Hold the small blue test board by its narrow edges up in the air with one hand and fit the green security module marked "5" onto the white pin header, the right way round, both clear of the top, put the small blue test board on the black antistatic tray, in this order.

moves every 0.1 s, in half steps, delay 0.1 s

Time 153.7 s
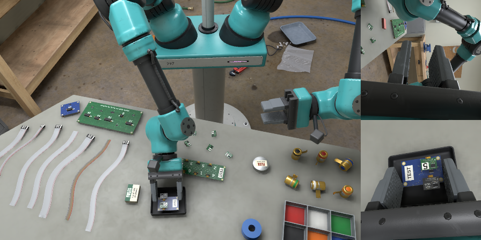C552 R473698333503557418400500497059 L541653371400506493492404528028

hold
hold
hold
hold
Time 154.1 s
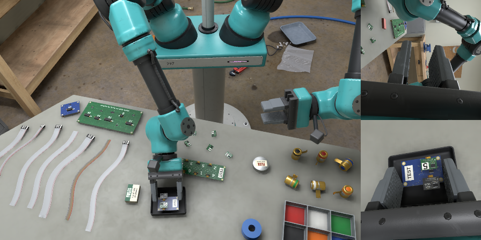C552 R473698333503557418400500497059 L541653371400506493492404528028

hold
hold
hold
hold
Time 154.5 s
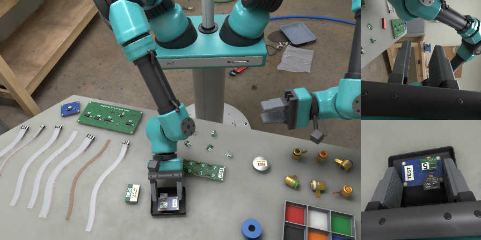C552 R473698333503557418400500497059 L541653371400506493492404528028

hold
hold
hold
hold
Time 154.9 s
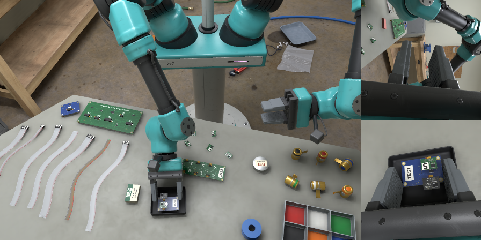C552 R473698333503557418400500497059 L541653371400506493492404528028

hold
hold
hold
hold
